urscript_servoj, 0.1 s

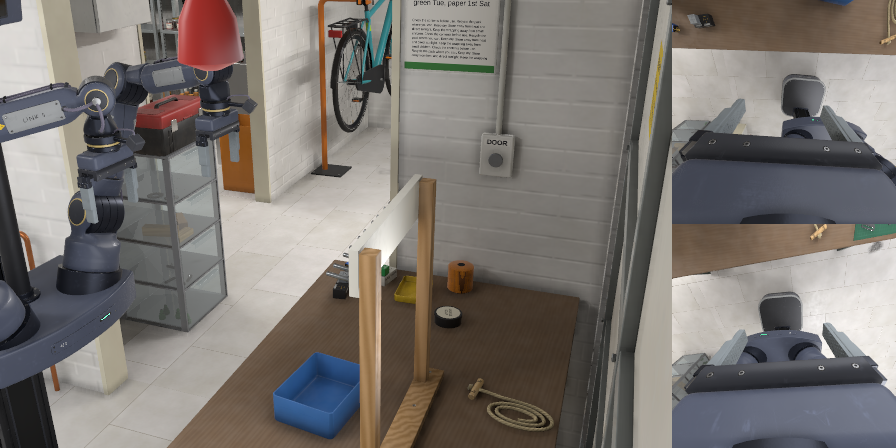R joints -32 17 11 76 -18 101 41, 372 -63 491, 0 0 -100, 0 -100 0, 110. L joints -10 11 4 71 -21 102 10, 424 249 491, 0 0 -100, 0 -100 0, 110. Torso joints 580. Base. Camera 1352 -1090 1012, -39 83 -39, 91 42 -2
servoj([-0.5638, 0.2887, 0.1835, 1.3241, -0.3126, 1.7688, 0.7207]) # right
rq_move(0) # right
servoj([-0.1715, 0.1904, 0.0759, 1.2364, -0.3613, 1.7888, 0.1804]) # left
rq_move(0) # left
set_torso([0.580])
set_base([0.000, 0.000, 0.0000])

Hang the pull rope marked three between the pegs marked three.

servoj([-0.5642, 0.2918, 0.1834, 1.3205, -0.3129, 1.7707, 0.7207]) # right
servoj([-0.1702, 0.1922, 0.0752, 1.2334, -0.3605, 1.7900, 0.1785]) # left
set_base([0.031, 0.009, 0.0708])
